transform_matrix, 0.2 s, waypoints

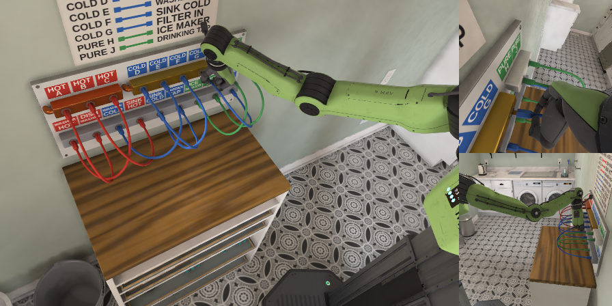R 581 -526 1144, 47 -12 -88, -85 -32 -41, 0, tips 17 37 106, 19 53 108, 7 45 62, -10 43 56. Base. Camera 626 296 1904, -11 -59 -80, -99 1 13
matrix: 0.230 -0.853 0.468 0.581 -0.939 -0.321 -0.122 -0.526 0.254 -0.411 -0.875 1.144; gripper: 0.000; thumb: 0.017 0.037 0.106; index: 0.019 0.053 0.108; middle: 0.007 0.045 0.062; ring: -0.010 0.043 0.056
base: 0.000 0.000 0.000

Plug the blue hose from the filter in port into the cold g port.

matrix: 0.227 -0.849 0.477 0.585 -0.940 -0.320 -0.122 -0.531 0.256 -0.421 -0.870 1.143; thumb: 0.021 0.060 0.089; index: 0.024 0.030 0.090; middle: 0.007 0.044 0.063
